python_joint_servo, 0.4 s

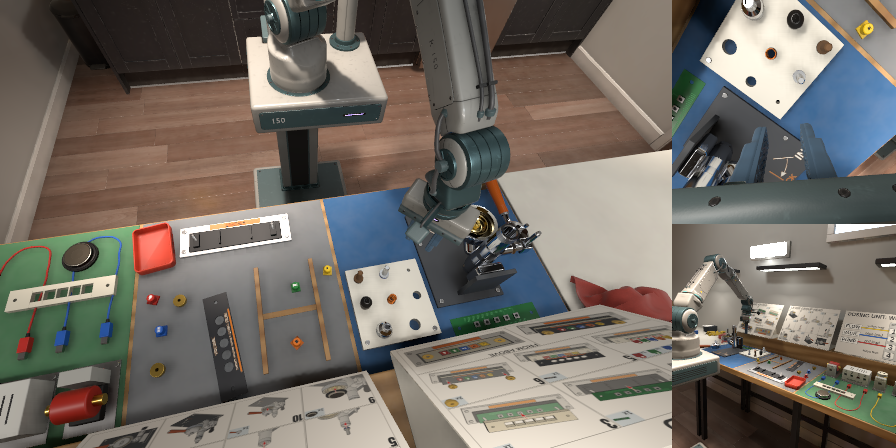R joints -25 37 -10 93 8 51 56, 587 164 180, 0 0 -100, -70 -71 0, 30. Torso joints 566. Base. Camera 826 -71 707, -48 14 -87, 18 98 6
arm.servo_j([-0.429, 0.646, -0.183, 1.619, 0.147, 0.889, 0.969])
arm.gripper.move(0.030)
torso.move(0.566)
base.move(0.000, 0.000, 0.000)

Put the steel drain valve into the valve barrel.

arm.servo_j([-0.283, 0.724, -0.040, 1.690, 0.045, 0.729, 0.454])
